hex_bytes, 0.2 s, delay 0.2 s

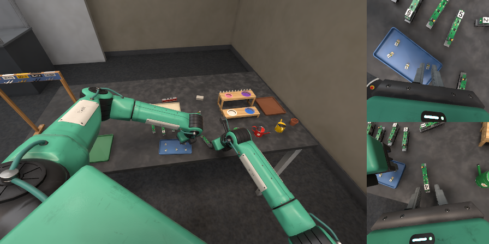R 154 672 504, -29 82 50, 87 0 50, 36. L 10 694 532, -18 94 29, 87 1 50, 19. Camera 725, 0 72 70, 100 0 0

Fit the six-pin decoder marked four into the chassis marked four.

800800800800800800AC97F27FC835800800800DD5
